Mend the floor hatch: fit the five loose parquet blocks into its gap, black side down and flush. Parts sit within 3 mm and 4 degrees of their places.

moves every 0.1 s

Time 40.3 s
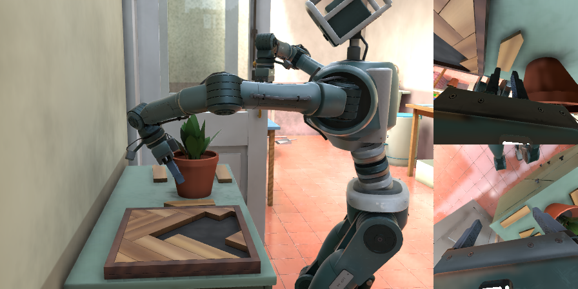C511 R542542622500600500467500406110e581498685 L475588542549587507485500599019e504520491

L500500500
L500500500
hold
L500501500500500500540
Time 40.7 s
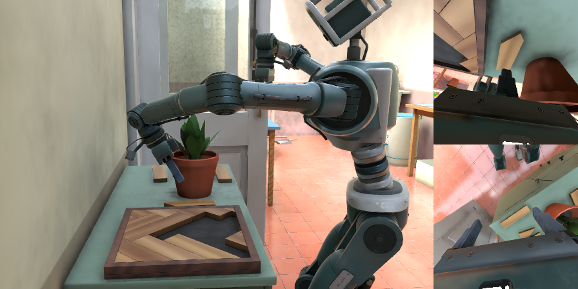C511 R542542622500600500467500406110e581498685 L475588542549587507485500599000e504520491

L498509500500500500540
L496518500500500500540
L495522500500500500540
L495522500500501500540
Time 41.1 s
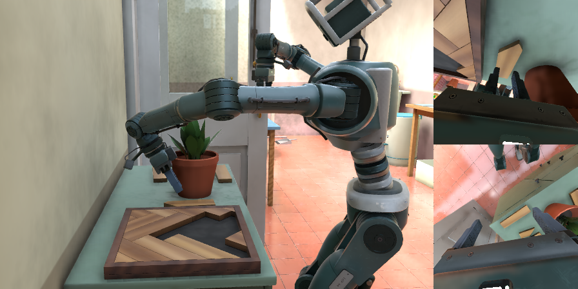C511 R542542622500600500467500406110e581498685 L473596542549587507485500599032e503523493

L497514500500501500534
hold
L499500500
hold
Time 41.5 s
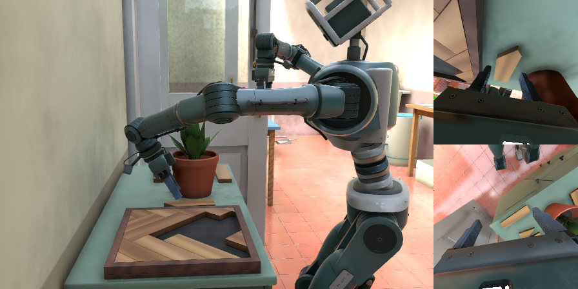C511 R542542622500600500467500406110e581498685 L473598542549587507485500599062e502526495

L500501500500500500493
L499505500
L498510500
L499513500
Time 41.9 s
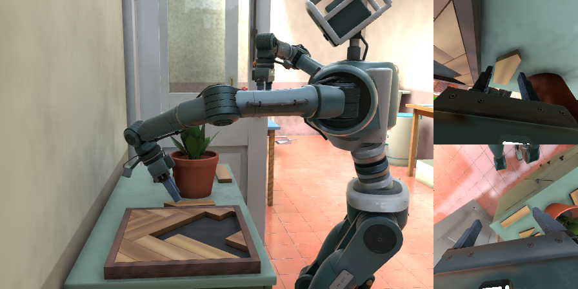C511 R542542622500600500467500406110e581498685 L472600542549587507485500599055e502527495

L502514500
L504513500
L505510501
L503505501
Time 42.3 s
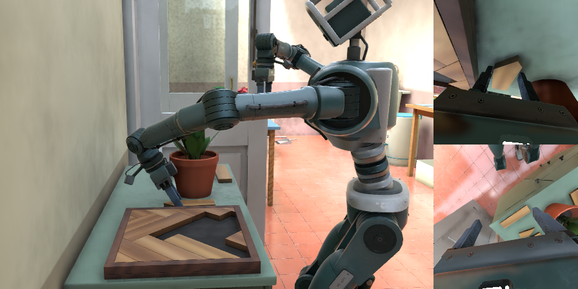C511 R542542622500600500467500406110e581498685 L474606542549587507485500599055e502529496

L501502500
hold
L500500500500500500460
L500500500500500500460
L500500500500500500460
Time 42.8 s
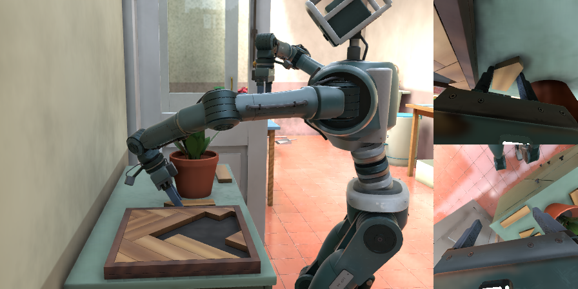C511 R542542622500600500467500406110e581498685 L474606542549587507485500599049e502530496

L500500500500500500490
L500500500500500500490
L500500500500500500490
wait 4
L500491500
L500481500
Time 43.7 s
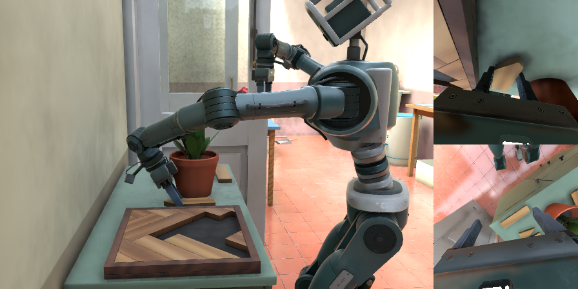C511 R542542622500600500467500406110e581498685 L474604542549587507485500599048e502529495

L501469500
L501463500501500499500
L500467500
L500477500
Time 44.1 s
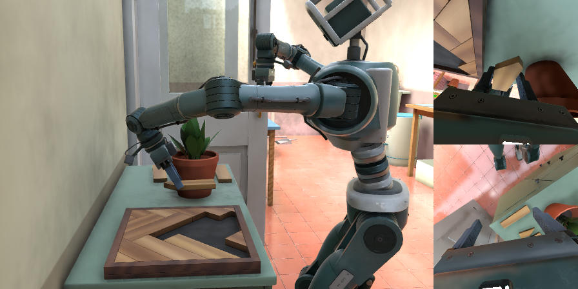C511 R542542622500600500467500406110e581498685 L474590542549587508485500599048e503522492

L500488500
hold
hold
hold
B500500503
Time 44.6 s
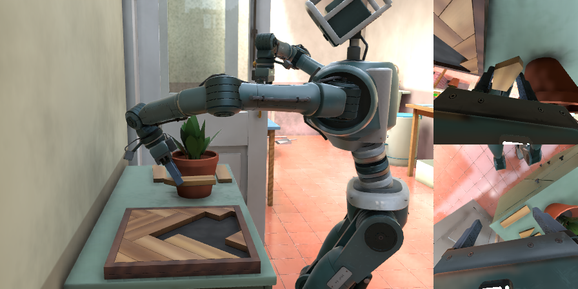C511 R542542622500600500467500406110e581498685 L474588542550586508485500599048e503521492

B500501512
B500503525
B499505538
B499506549
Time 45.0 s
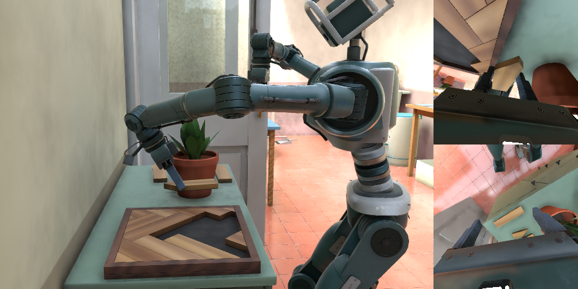C511 R538542616500600499474500404110e572498682 L475588531549586511478500598048e508521483

B499507558
B499508565
B498508571
B498508573
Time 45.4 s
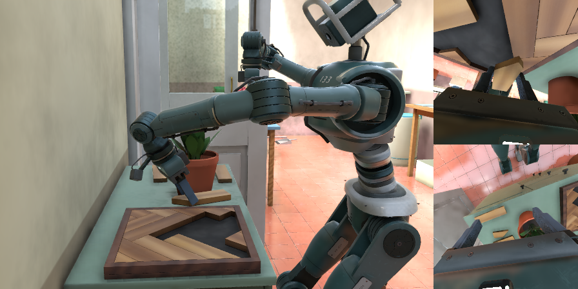C511 R527542595500600500496500400110e549498669 L486588498545586522457500590048e526521462

B498509574
B499509571
B499508567
B499507560
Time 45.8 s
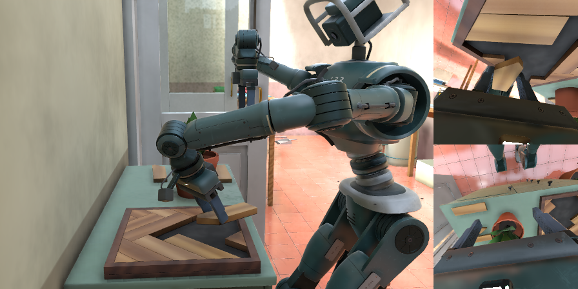C511 R522542573501600500518500402110e527498650 L502588470539586531438500579048e550521442

B499506551
B499505540
B499503528
B500501515
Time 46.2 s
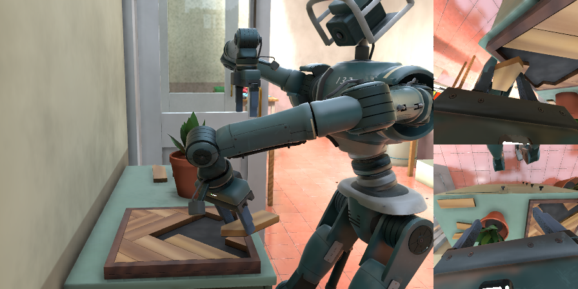C511 R521542562500600500528500404110e516498636 L513588457536586535430500572048e566521433

hold
hold
hold
hold
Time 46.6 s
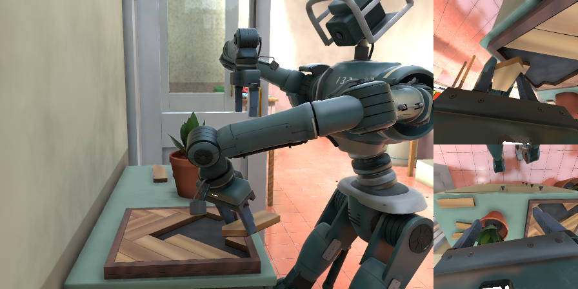C511 R521542561500600500529500404110e515498636 L513588457536586535430500571048e566521433

L500500501500494500500
L499501503501486500500
L499502504501478499500
L498503505501472499500
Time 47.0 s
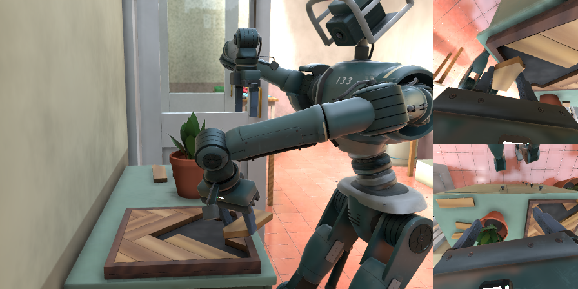C511 R521542561500600500529500404110e515498636 L513589458526586544414500551048e570522431

L497502506502470500500
L497502505502469500500
L497502504501469500500
L497503503501469499500
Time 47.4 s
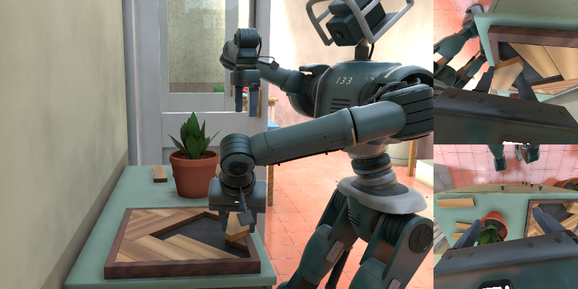C511 R521542561500600500529500404110e515498636 L511590460503585552400500506048e581522424

L497503503502469500500
L497503503502469500500e525496491
L497503502501469500500
L497502501501469500500
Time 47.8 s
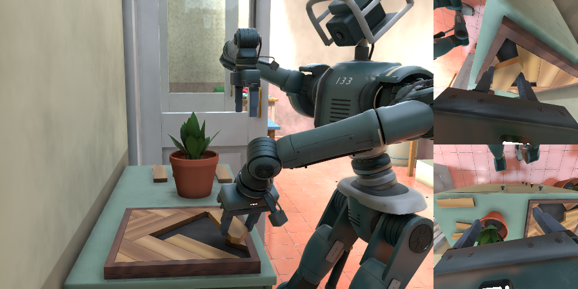C511 R521542561500600500529500404110e515499636 L510591461478584549409500459048e591521420

L497502501501469501500
L498503501501471501500
L498508501502479500500
L499513500501487500500
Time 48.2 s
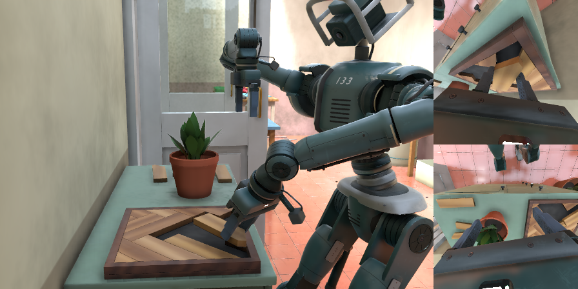C511 R521542561500600500529500404110e515498636 L509594462461583539430500428048e597519419

L500510500500494500500
hold
hold
hold
L501502499500499500500
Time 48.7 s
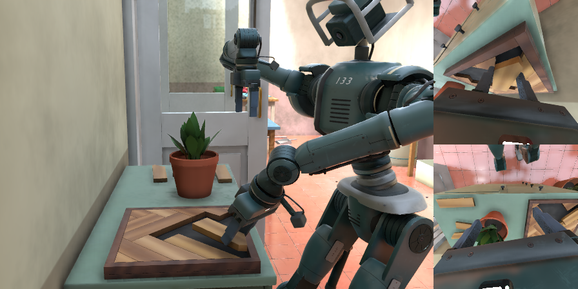C511 R521542561500600500529500404110e515498636 L509596462459583537433500426048e597519419

L503503498
L504504498501499500500
L504504498501498500500
L503504499
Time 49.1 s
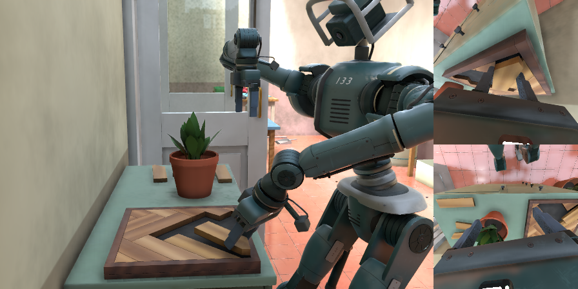C511 R521542561500600500529500404110e515498636 L511598461458583537435501424048e598520419

L501504499
L500504499e499505500
L500503500499500499500e499503500
hold
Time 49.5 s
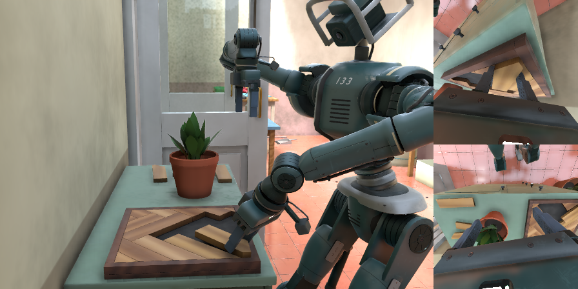C511 R521542561500600500529500404110e515499636 L511599461459584536435501424048e598521419

L500501500499500499500
L500501500499500499500
L500501500499500498500
L500500500499500498500
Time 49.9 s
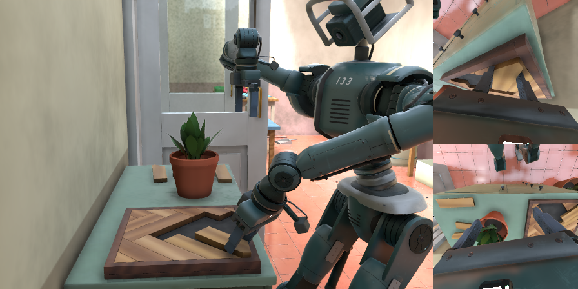C511 R521542561500600500529500404110e515499636 L511600461461585535435501424048e597521419

L500500501499500499500
L499500501499500499500
L500500500499500499500
L500501499499500499500
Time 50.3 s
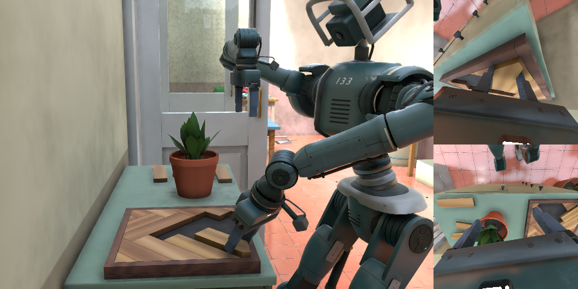C511 R521542561500600500529500404110e515499635 L511600461463586533435501424048e596520419

L501502499499500499500
hold
hold
R499504509500505500460 L501500499500500500510
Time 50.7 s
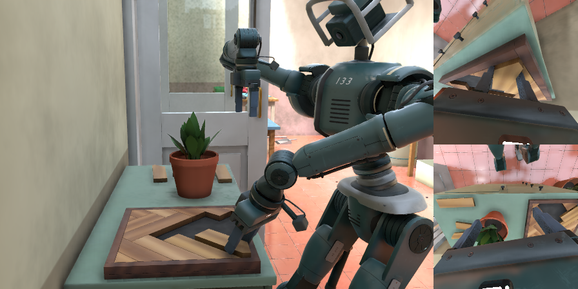C511 R521542561500600500529500404110e515499636 L511600461463587533435501424048e595520419

R497509520500510500460 L501499499
R495514533500516500460 L501490499
R493517542500520500462 L502480499
R493519546500522500500e527519544 L515475493498500497500
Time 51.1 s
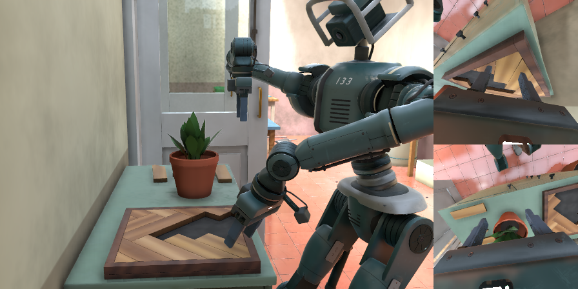C511 R519549577500600499502499400077e521505649 L512595460464588532434501424058e597519419

R492520546500523500500 L529475485495500494500
R492520546500523500500 L538478480494500493500e538503495
R491520546501523500500 L543483477494500492500
R489521545501524500500 L545485475493500491500
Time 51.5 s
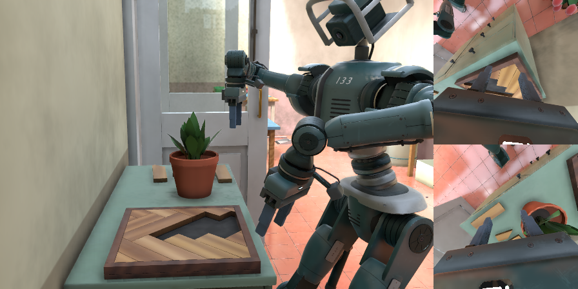C511 R515558598500600499467500406061e536515667 L529585451473593524435501424058e613519417

R485521543500525500500 L544484475493500491500
R479521541500525500500 L544484476493500491500
R475522538501525500500 L545484476493500491500
R471522535501526500500 L545484475493500491500
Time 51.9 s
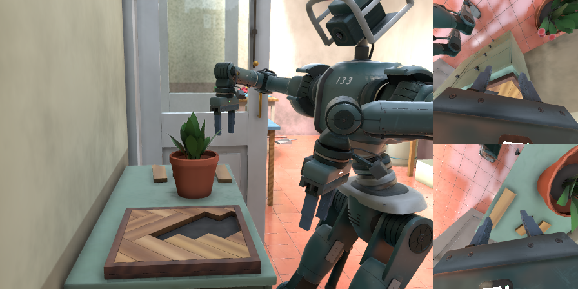C511 R505568616501600499433500426061e549523675 L549578440485598513435501424058e629525418

R467522531500526501500 L545484475493500491500
R463521527500525501500 L544485476493500491500
R460521523500524500500 L542485477493500492500
R457521519500524500500 L533488481494500493500
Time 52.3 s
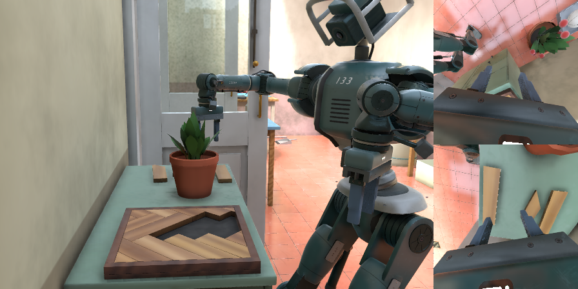C511 R489578628501600499410501457061e549525675 L567571429496600503435500424058e641532422

R455520516501523501500 L523492487496500495500
R454519514501523501500e474495485 L512496493498500497500
R454519512500523501500e471494483 L504499498e499503500
R456521509499522501500 L501500500e499503500
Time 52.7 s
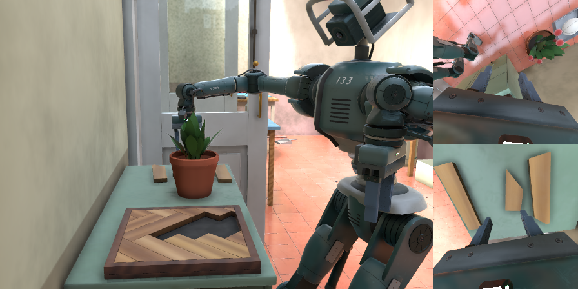C511 R470587635500600500400500491061e538523669 L572569427500600500435500424058e644534424

R462522503500521501500 Le499502500
R479521491500515500500
R495519480500508501500
R504514477500504501500
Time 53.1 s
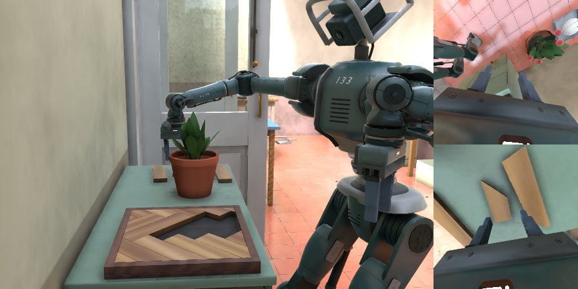C511 R463596631500600500401500511061e529524662 L572569427500600500435500424058e644535424

R508510481
R506505489
R502502496
hold
hold
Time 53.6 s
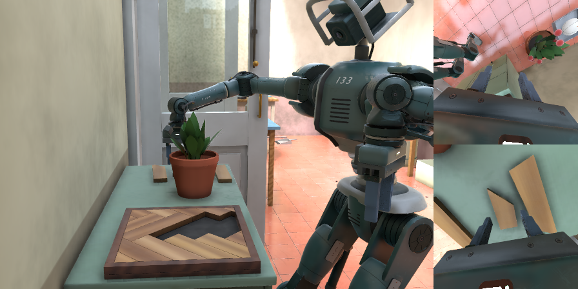C511 R465598627500600500401500512061e529524662 L572569427500600500435500424058e644535424

R501505502
R502511504
R502515504
R501515503
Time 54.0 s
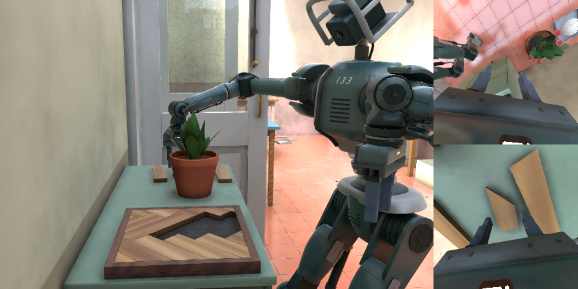C511 R466602628500600500401500511061e529526662 L572569427500600500435500424058e644535424

R500514501
R500511500
R500507500
hold
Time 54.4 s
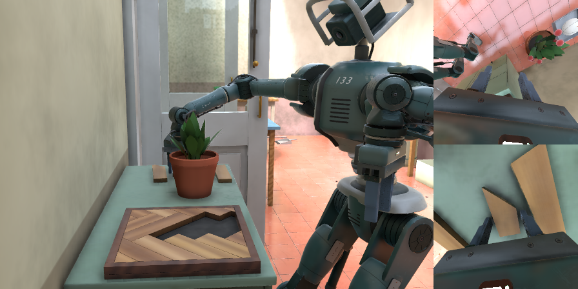C511 R466607629500600500401500511061e528527662 L572569427500600500435500424058e644535424

hold
R500499500500500500460
R500499500500500500460
R500500500500500500460
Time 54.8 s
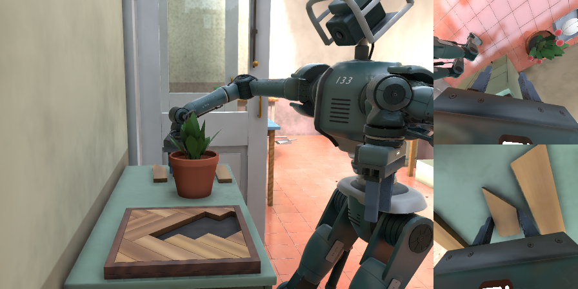C511 R466607629500600500401500511049e528527662 L572569427500600500435500424058e644535424

R500500500500500500460
R500500500500500500490
R500500500500500500490
R500500500500500500490
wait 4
R500489500
R500475500
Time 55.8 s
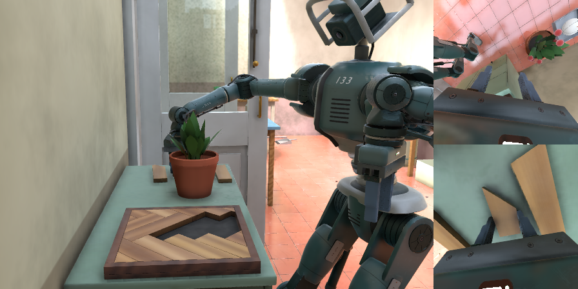C511 R466605629500600500401500511048e529527662 L571569427500600500435500424058e644535424

R501460500
R502451500500499500500
R505447499500498500500
R510447498500496500500
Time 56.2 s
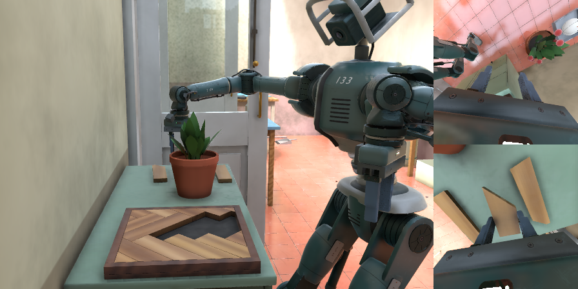C511 R467585628500600500400500510048e532522665 L572569427500600500435500424058e644535424

R520452495500493500500
R530458492500489499500
R540469489501484499500
R546480487501481500500
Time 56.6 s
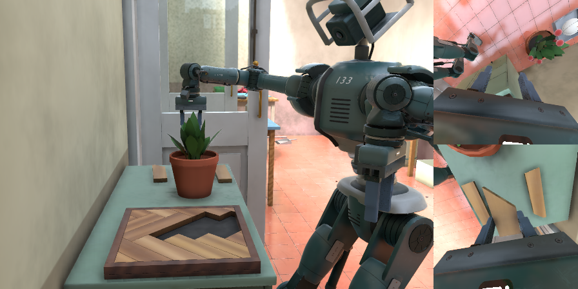C511 R479566625499600500400499493048e539520670 L572569427500600500435500424058e644535424

R550490486501481500500
R552497483501480499500
R550500479501478499500
R548501474501477499500
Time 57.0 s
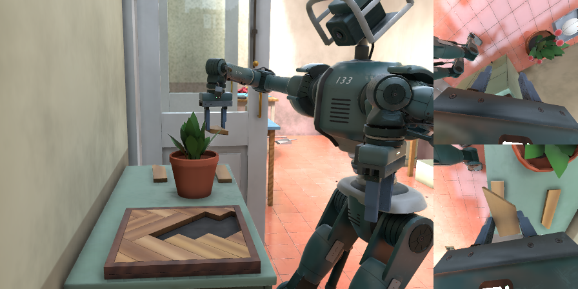C511 R501563617499600502407499463048e548522674 L572569427500600500435500424058e644535424

R544502468501477499500
R540502463500477500500
R534501457500477500500e475484484
R529501452500478499500e464477476
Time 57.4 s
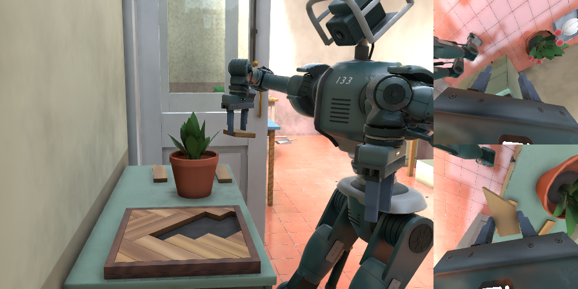C511 R519563602497600503426500433048e542519671 L572569427500600500435500424058e644535424

R523500449500478499500
R519501447500479500500
R517501446500479500500
R517501445499479500500e460479442
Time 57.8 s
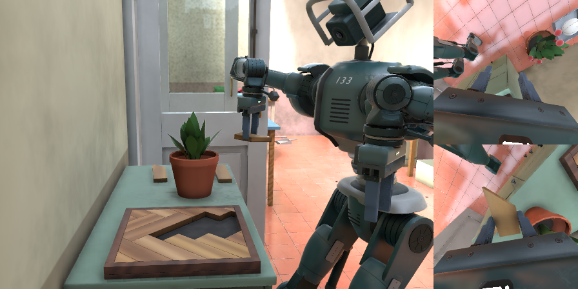C511 R528563580496600503451501413048e522509653 L572569427500600500435500424058e644535424

R517501444499479500500e466480438
R517501445499479500500e472485436
R516500444499479499500e478490435
R514500444500479499500e484493435
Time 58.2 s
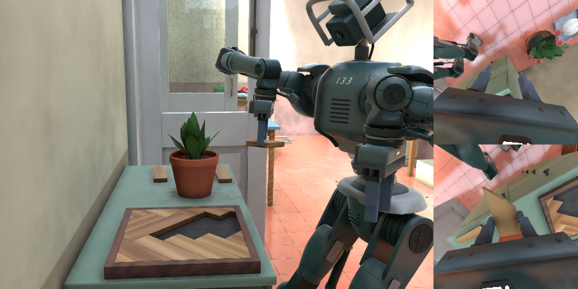C511 R535563556495600501481500402048e510502625 L572569427500600500435500424058e644535424

R510501444500479500500e489498438
R504501443499478500500e495501443
R497500443499477500500
R490500444499476500500
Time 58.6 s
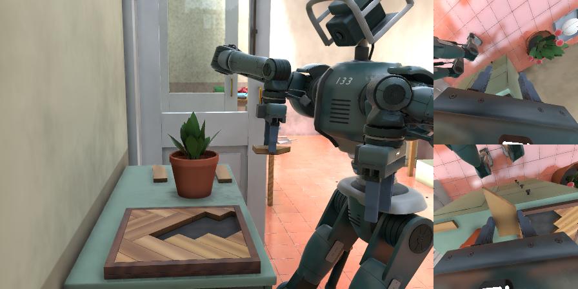C511 R536563532494600500514501401048e507501599 L572569427500600500435500424058e644535424

R482501447499477500500
R476501449499478500500
R471501451498478501500
R468503454498479501500
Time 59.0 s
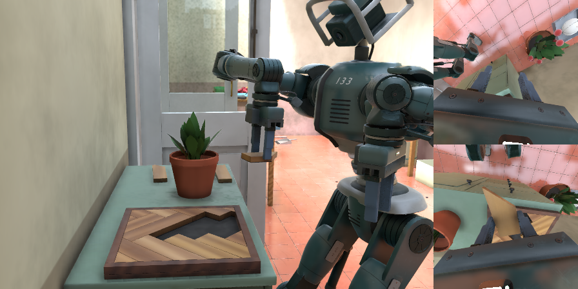C511 R526563510494600497547500412048e509506583 L572569427500600500435500424058e644535424

R467510457499480500500
R467519459499481500500
R472531465499484501500
R478542473499487501500
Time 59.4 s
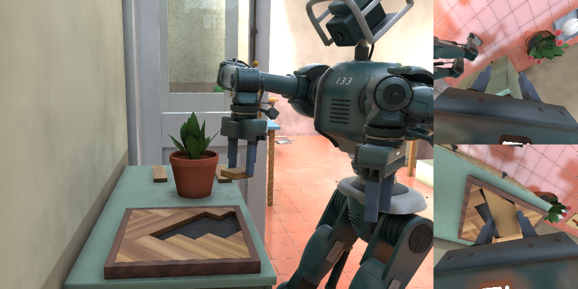C511 R513571493495600495570500428048e512514571 L572569427500600500435500424058e644535424

R485549482499492501500
R491552490499496500500
R496544495499498500500
R499531498
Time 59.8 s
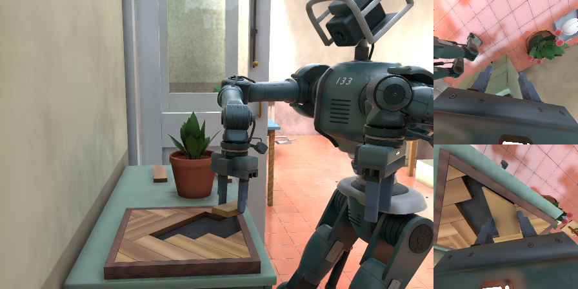C511 R508591488495600494576500434048e513526565 L571569427500600500435500424058e644535424

R501516499
R500505500
hold
hold
R500500500
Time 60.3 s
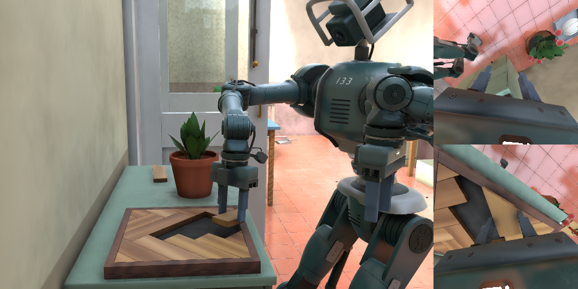C511 R508596488495600494576500435048e513528565 L572569427500600500435500424058e644535424

R499501499
R497503497
R497504497
R497503497
